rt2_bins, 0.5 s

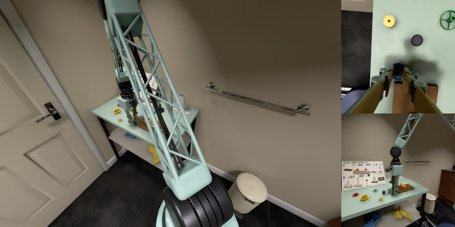R 677 -360 29, 0 0 -100, -5 -100 0, 26. Camera 25 137 740, 41 -66 -63, -85 -53 0

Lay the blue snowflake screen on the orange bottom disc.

0 126 127 137 128 128 131 254
